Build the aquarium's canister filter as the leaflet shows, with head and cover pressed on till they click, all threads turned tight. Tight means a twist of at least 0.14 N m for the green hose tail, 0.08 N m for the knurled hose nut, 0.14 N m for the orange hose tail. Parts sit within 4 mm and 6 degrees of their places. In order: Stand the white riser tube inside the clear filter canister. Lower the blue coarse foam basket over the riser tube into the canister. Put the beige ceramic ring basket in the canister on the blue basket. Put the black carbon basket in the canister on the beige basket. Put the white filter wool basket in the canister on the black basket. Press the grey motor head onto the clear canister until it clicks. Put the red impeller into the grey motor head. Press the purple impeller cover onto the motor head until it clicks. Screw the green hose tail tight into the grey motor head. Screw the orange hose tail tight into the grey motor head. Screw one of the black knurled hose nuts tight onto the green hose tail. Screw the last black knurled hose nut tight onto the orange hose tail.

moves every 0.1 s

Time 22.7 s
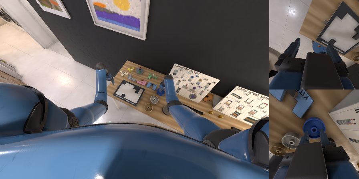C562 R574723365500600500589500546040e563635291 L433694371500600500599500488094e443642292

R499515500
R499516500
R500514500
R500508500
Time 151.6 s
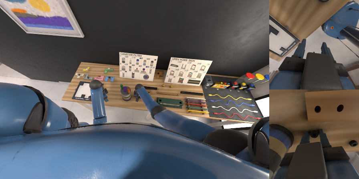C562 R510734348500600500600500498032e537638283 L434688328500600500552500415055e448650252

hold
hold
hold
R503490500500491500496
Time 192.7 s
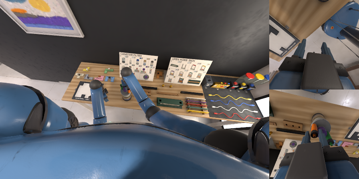C562 R486677346501600500403500476032e529637281 L434688328500600500552500415055e448650252

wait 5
R500499500500500500496
hold
hold
hold
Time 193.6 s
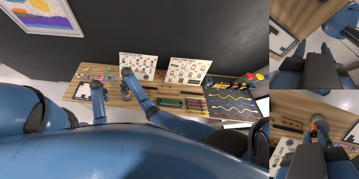C562 R486677346500600499406499465024e529637281 L434688328500600500552500415055e448650252

hold
R501499500
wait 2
R501498500500525499500
R501499500500550499500
R500499500500558500500
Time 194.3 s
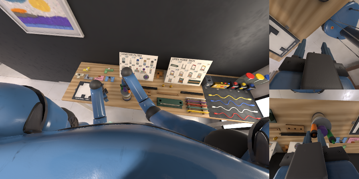C562 R486677346500600499400500502024e529637281 L434688328500600500552500415055e449650252

R500499500500558500500
R500499500500559499500
R500499500500559499500
R501499500500559500500
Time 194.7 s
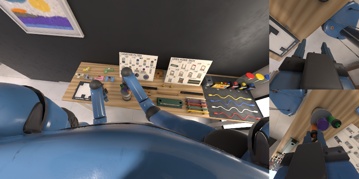C562 R486678346500600500438500579024e529637281 L434688328500600500552500415055e448650252

R501499500500560500500
R501498500500560499500
R500499499500559499500
R500498499500559500500
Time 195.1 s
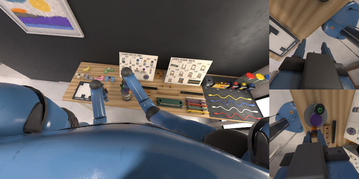C562 R486678346500600500523500597024e529637281 L434688328500600500552500415055e448650252

R500498499500559500500
R500498500500559500500
R500498500500559500500
R500498499500559500500
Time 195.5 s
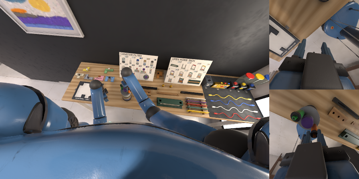C562 R486678346500600500590500543024e529637281 L434688328500600500552500415055e448650252

R500498499500559500500
R500498500500559500500
R500498500500559500500
R500498500500559500500
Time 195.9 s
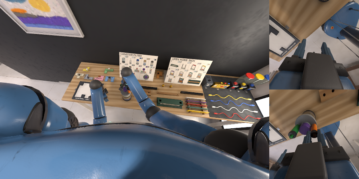C562 R486678346500600500590500456024e529637281 L434688328500600500552500415055e448650252

R500499499500560500500
R500499499500560500500
R500499500501559500500
R500498500500559500500
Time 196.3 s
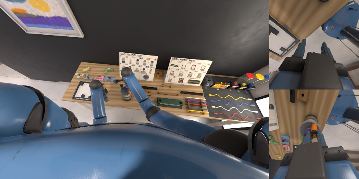C562 R486678346500600500522500402024e529637281 L434688328500600500552500415055e448650252

R500498500500559500500
R500498500500559500500
R500499500500555500510
R500499500501535500508
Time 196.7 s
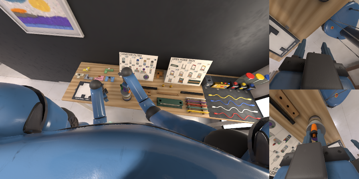C562 R486678346500600499439499421024e529637281 L434688328500600500552500415055e448650252

hold
R500499499
R500500499499496500500
R500500499499475500500
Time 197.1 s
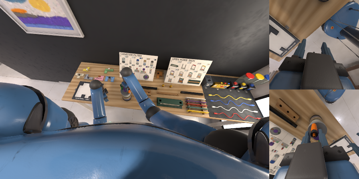C562 R486677346500600500433500426032e529637281 L434688328500600500552500415055e448650252

R500500500500453500500
R500500500501443500500
R500500500500441500500
R501500499500441500500
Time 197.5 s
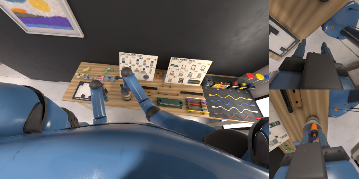C562 R486678346500600500505500400032e529637281 L434688328500600500552500415055e448650252

R501499500500441500500
R500500500500441500500
R500500500500441500500
R500500500500440500500
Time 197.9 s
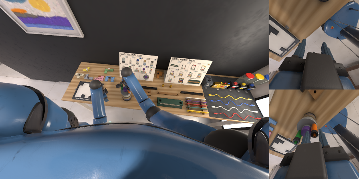C562 R486678346500600500581500442032e529637281 L434688328500600500552500415055e448650252

R500499500500441500500
R500499500500441500500
R500500500500441500500
R500500500500441500500
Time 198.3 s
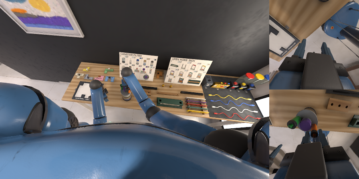C562 R486678346500600500596500527032e529637281 L434688328500600500552500415055e448650252

R500500499500441500500
R500499499500441500500
R500499500500441500500
R500500500500441500500
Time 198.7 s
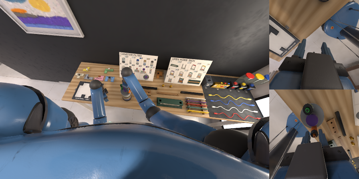C562 R486677346500600500539500592032e529637281 L434688328500600500552500415055e448650252

R500500500500441500500
R500500500500441500500
R500500500500440500500
R500500500501441500500
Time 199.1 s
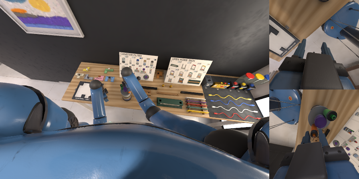C562 R486678346500600499452500588032e529637281 L434688328500600500552500415055e448650252

R500499500501441500500
R500499499500441500500
R500500500500441500500
R500500500500441500500
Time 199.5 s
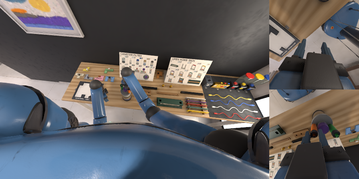C562 R486677346500600500402500518032e529637281 L434688328500600500552500415055e448650252

R500500500500445500489
R500499500500466500500
R500499500500488500500
hold
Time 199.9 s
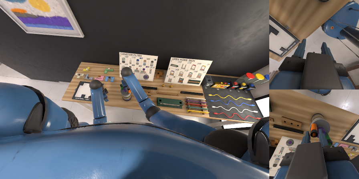C562 R486677346500600500406500466032e529637281 L434688328500600500552500415055e448650252

hold
hold
hold
R500500499500500500497
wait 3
R500500500500525500500
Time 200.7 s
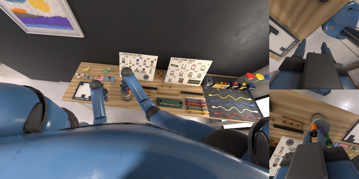C562 R486677346500600500406500465023e529637281 L434688328500600500552500415055e448650252

R500500500500550500500
R500500499500558500500
R500500499500559500500
R500500500500559500500
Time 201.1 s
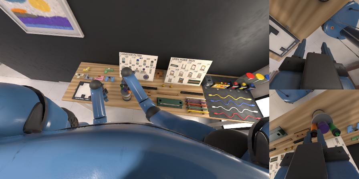C562 R486677346500600500410500544023e529637281 L434688328500600500552500415055e448650252

R500500500500559500500
R499500500500559500500
R499500500500559500500
R499500500500559500500
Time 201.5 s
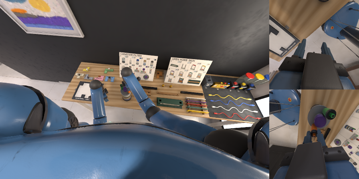C562 R486677346500600500478500598023e529637281 L434688328500600500552500415055e448650252

R500500500500560500500
R499500500500559500500
R499500500500559500500
R500500500500559500500
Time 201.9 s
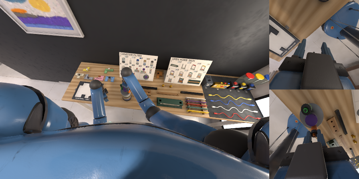C562 R486677346500600500563500578023e529637281 L434688328500600500552500415055e448650252

R500500500500559500500
R500500501500559500500
R500500501500560500500
R500500501500560500500
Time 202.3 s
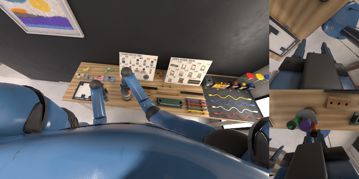C562 R486678346501600500600499499023e529637281 L434688328500600500552500415055e448650252

R500500500500559500500
R500500500501559500500
R500500501501559500500
R500500501500559500500
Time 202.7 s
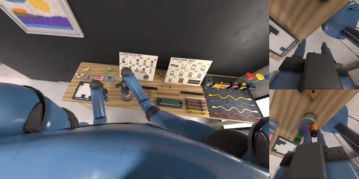C562 R486678346500600500562500421023e529637281 L434688328500600500552500415055e448650252

R500500501500559500500
R500500500501560500500
R500500500501559500500
R501500500500559500500
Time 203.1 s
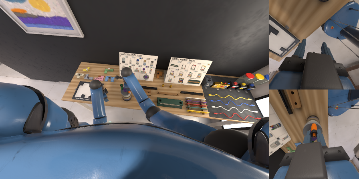C562 R486678346500600500488500401023e529637281 L434688328500600500552500415055e448650252

R501500500500555500509
R500500500500534500500
R500500500500512500500
hold
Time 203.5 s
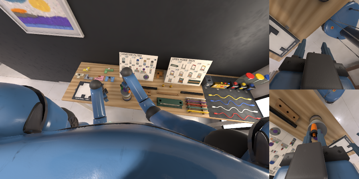C562 R486678346500600499431499427024e529637281 L434688328500600500552500415055e448650252

hold
hold
R500500499500496500500
R500499499500476500500
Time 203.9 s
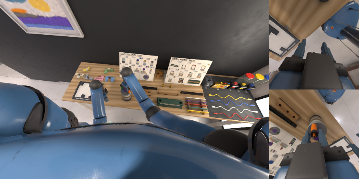C562 R486678346500600499436499423032e529637281 L434688328500600500552500415055e448650252

R500499500500455500500
R500499500501445500500
R500499500500444500500
R500500500500444500500
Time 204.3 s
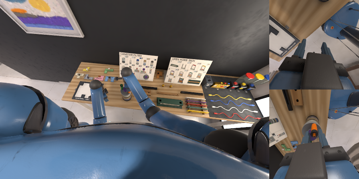C562 R486677346500600500512500401032e529637281 L434688328500600500552500415055e448650252

R500500500500443500500
R500500500500443500500
R500499500500443500500
R500499500500443500500
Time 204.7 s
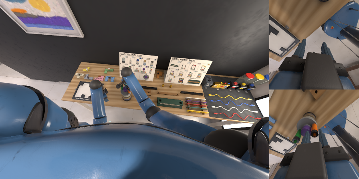C562 R486678346500600500577500436032e529637281 L434688328500600500552500415055e448650252

R501500499500443500500
R500500499500443500500
R500500500500447500489
R500499500500467500500
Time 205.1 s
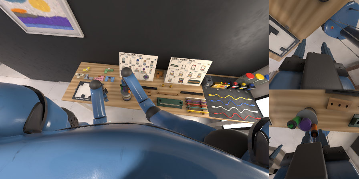C562 R486678346500600500598500521032e529637281 L434688328500600500552500415055e448650252

hold
R500500500
R500500500500500500500
hold
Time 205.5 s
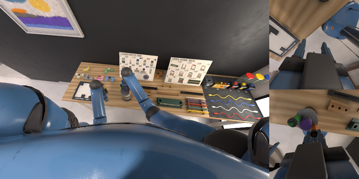C562 R486677346500600500597500525024e529637281 L434688328500600500552500415055e448650252

R500500500500504500500
R500501500500524500496
R500502500500545500500
R500503500500555500500
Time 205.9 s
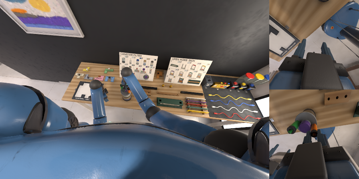C562 R486677346500600500600500490024e529637281 L434688328500600500552500415055e448650252

R500503500500557500500
R500504500500557500500
R500505500500557500500
R500505500500557500500
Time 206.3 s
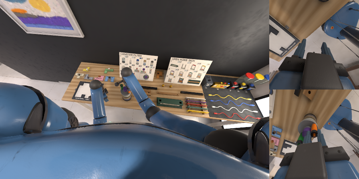C562 R486678346500600500549500413023e529637282 L434688328500600500552500415055e448650252

R500504500500558500500
R500504500500558500500
R500505500500557500500
R500504500500558500500
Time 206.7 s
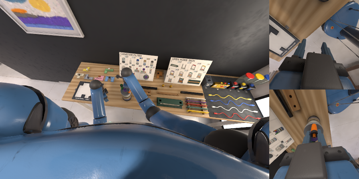C562 R486678346500600500476500403025e529637281 L434688328500600500552500415055e448650252

R500504500500554500500
R500503500500534500495
R501503499500513500500
R501502499
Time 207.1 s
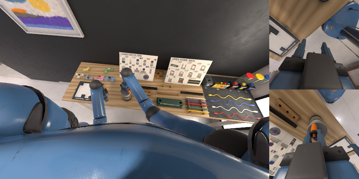C562 R486679346500600500432500427023e529637281 L434688328500600500552500415055e448650252

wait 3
R500500500
R500498500500500500510
R500498500500500500509
hold
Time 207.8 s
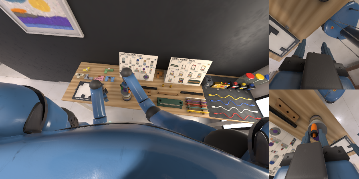C562 R486678346500600500431500427033e529637281 L434688328500600500552500415055e448650252

hold
R500498499
R500489499
R500480501500500500518
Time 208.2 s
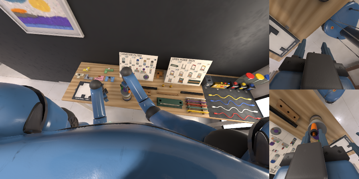C562 R486675346500600500431500427032e529637281 L434688328500600500552500415055e448650252

R500476507500498500500
R502478515500494500500
R507481530500489500500
R514484544500485500500
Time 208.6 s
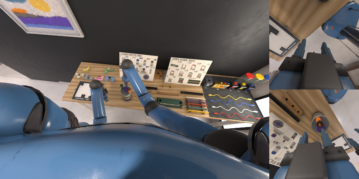C562 R488666356500600500440500420050e527632288 L434688328500600500552500415055e449650252

R524488549500483500500
R530491546500484500500
R525493536500487500500
R515495524501491500500
